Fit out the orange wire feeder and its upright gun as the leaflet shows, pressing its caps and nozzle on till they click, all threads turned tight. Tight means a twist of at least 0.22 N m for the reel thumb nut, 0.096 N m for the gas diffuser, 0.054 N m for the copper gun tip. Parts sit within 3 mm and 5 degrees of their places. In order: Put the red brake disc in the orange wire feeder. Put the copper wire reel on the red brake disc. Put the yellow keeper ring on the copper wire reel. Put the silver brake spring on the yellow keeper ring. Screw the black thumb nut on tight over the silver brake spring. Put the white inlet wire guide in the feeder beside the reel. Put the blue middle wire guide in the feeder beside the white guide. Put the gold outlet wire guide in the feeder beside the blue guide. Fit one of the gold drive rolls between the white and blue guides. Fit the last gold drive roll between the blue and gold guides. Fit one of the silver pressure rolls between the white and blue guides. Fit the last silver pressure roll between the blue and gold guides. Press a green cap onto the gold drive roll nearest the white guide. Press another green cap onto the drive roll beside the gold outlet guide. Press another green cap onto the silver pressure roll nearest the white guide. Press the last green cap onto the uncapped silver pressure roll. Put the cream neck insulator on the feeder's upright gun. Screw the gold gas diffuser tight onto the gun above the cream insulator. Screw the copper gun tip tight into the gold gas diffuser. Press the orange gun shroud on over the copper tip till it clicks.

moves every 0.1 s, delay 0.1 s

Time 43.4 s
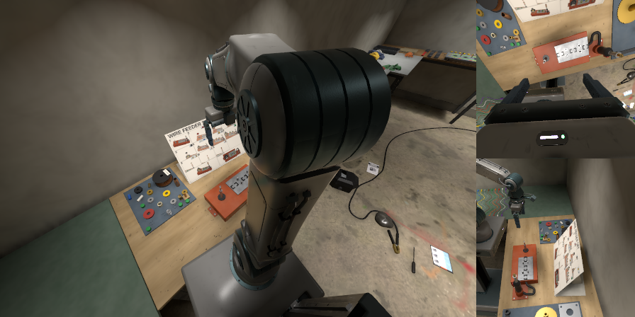C547 R488596366500600500584500555110e514520283

hold
hold
R495504498
R489508496499500500500
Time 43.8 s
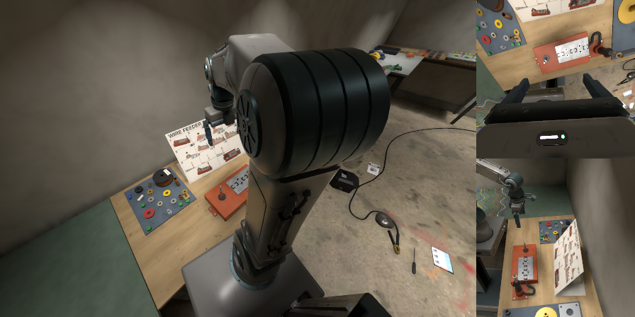C547 R488596366500600500584500555110e514520283

R480514494498499499500
R473519492498498498500
R465525489498498498500
R460529486497498498496
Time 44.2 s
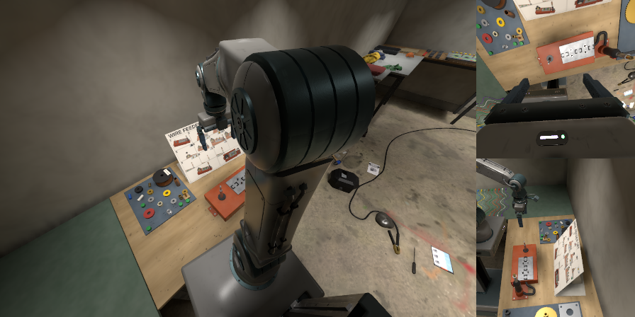C547 R481601363501600498583500556110e512520286

R458531486496498498500
R457532486496498498489
R457532486496498498500
R458532485496497497488
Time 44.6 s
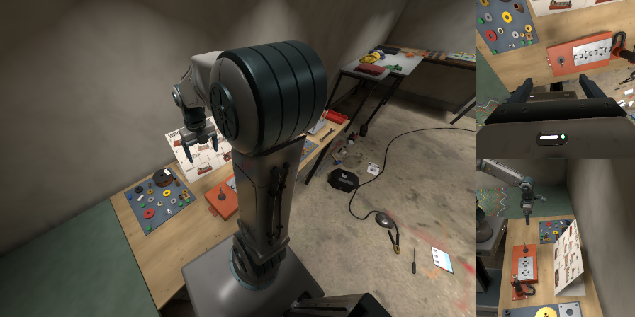C547 R464613358505600494581500558095e506521293

R458531486496497497500
R458531486496497497489
R458531486496498498500
R458532486496497497490
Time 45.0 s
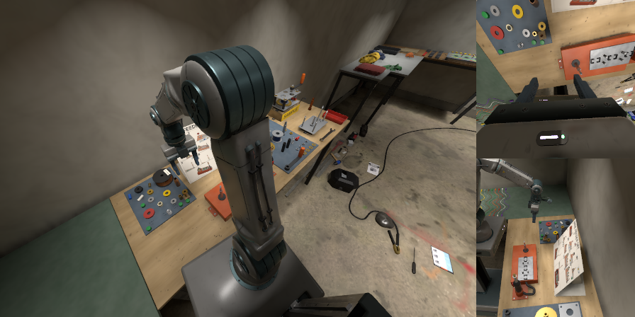C547 R447626352510599488579500561072e495525304

R458532486496497497500
R458533486496497497500
R459533486496498497500
R459533487496498497500
